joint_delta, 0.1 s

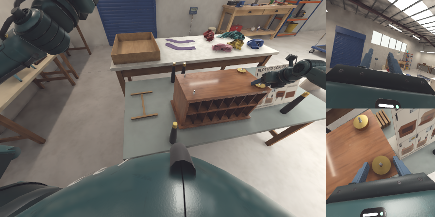R joints 82 53 -87 55 89 -45 -1, 681 -468 269, 63 3 -78, 4 -100 -1, 68. L joints 73 68 -53 128 -10 -50 85, 521 260 667, 89 -9 46, -10 -100 0, 42. Torso joints 374. Base. Head 7 49. Camera 107 10 639, 66 8 -75, 12 -99 0

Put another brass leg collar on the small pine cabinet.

R523514506522491472512500 L500501500500500500500500 B500500500
